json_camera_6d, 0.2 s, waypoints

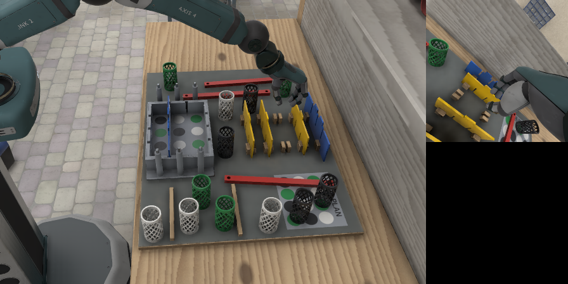R 198 -112 1080, -2 70 71, 100 -5 8, 19, tips 16 30 124, 24 63 125, 7 64 125. Base. Camera 843, 2 -70 -71
{"arm": {"position": [0.198, -0.112, 1.080], "rotation": [-0.092, -0.710, 0.699, 0.996, -0.052, 0.078], "gripper": 0.019, "thumb": [0.016, 0.030, 0.124], "index": [0.024, 0.063, 0.125], "middle": [0.007, 0.064, 0.125]}, "base": [0.000, 0.000, 0.000]}

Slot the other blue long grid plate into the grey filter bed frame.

{"arm": {"position": [0.242, -0.106, 1.090], "rotation": [-0.085, -0.709, 0.700, 0.996, -0.051, 0.070], "gripper": 0.019, "thumb": [0.016, 0.029, 0.124], "index": [0.024, 0.063, 0.125], "middle": [0.007, 0.064, 0.125]}, "base": [0.000, 0.000, 0.000]}
